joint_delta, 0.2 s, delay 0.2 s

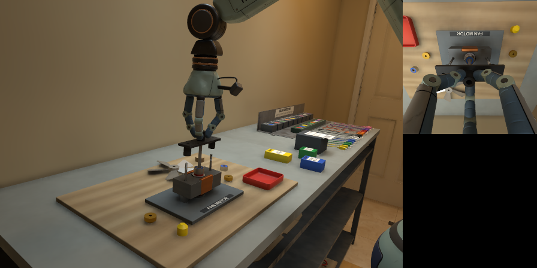R joints -17 20 96 -3 58 -41, 469 144 188, 0 -1 -100, 50 87 -1, 15, tips 0 -16 146, 12 8 146, -13 8 146. Torso joints 286. Base. Camera 44 697 353, 59 -77 -24, -78 -62 7

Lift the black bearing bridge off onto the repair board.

R500497497500507500486t500511495i488492493m513490492
